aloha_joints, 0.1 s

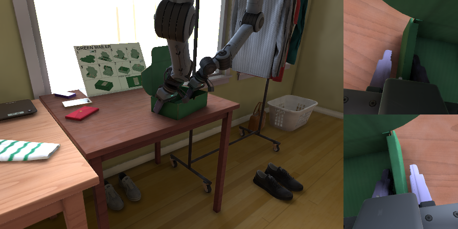R joints 4 26 -81 84 36 -51 58, 276 -113 27, 49 -4 -87, -10 -100 0, 30. L joints 0 30 -71 86 23 -44 50, 300 128 27, 48 -5 -88, -10 -99 0, 30. Torso joints 724. Base. Camera -309 948 429, 51 -77 -39, -83 -55 1
[0.006, 0.521, -1.231, 1.500, 0.408, -0.764, 0.871, 0.32, 0.064, 0.459, -1.419, 1.463, 0.632, -0.890, 1.012, 0.32, 0.724, 0.000, 0.000, 0.000]

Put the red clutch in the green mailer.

[0.000, 0.536, -1.233, 1.538, 0.419, -0.790, 0.859, 0.32, 0.062, 0.468, -1.423, 1.489, 0.644, -0.907, 1.000, 0.32, 0.724, 0.000, 0.000, 0.000]
